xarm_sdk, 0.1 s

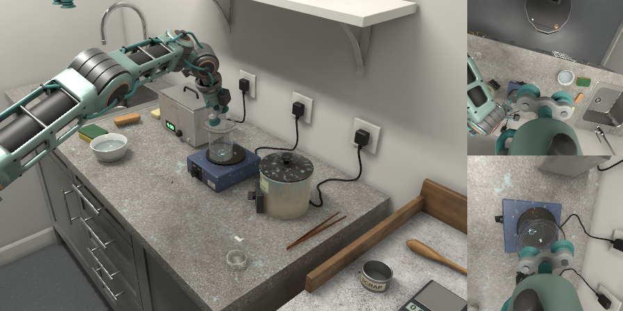R 770 -56 204, 34 12 -93, 88 31 36, 40. L 452 78 523, 0 0 -100, 0 100 0, 40. Camera 112 -917 735, 54 66 -52, 77 -64 0
right.set_servo_cartesian([770.1, -55.6, 204.4, 159.2, 0.1, 109.6])
right.set_gripper_position(850)
left.set_servo_cartesian([452.5, 77.6, 523.1, -180.0, 0.0, 180.0])
left.set_gripper_position(850)

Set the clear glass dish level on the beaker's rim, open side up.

right.set_servo_cartesian([735.4, -69.5, 220.2, 159.3, 0.1, 109.7])
left.set_servo_cartesian([452.1, 77.3, 523.1, -180.0, 0.0, 180.0])
